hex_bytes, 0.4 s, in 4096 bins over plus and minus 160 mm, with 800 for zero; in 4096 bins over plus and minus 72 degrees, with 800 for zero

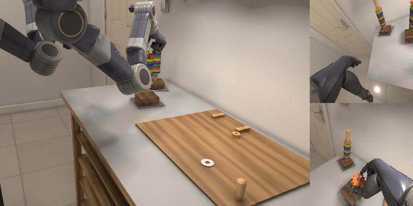R -12 259 1258, -25 93 27, 73 0 68, 29, tips 16 15 125, 15 74 126, 7 45 64, -10 43 57, -22 42 52. L -411 261 1269, 0 100 0, -41 0 -91, 96, tips 15 12 123, 21 -106 124, 4 -106 125, -13 -107 122, -28 -104 102. Base. Camera 501, 2 37 93, 100 -5 0

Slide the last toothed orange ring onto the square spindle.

7E9804840800800800A217F575180E7F189B8138008007EF8017FF7F17F98007EF800800800800800800000800800800800800800800800800800800800800800800800800800
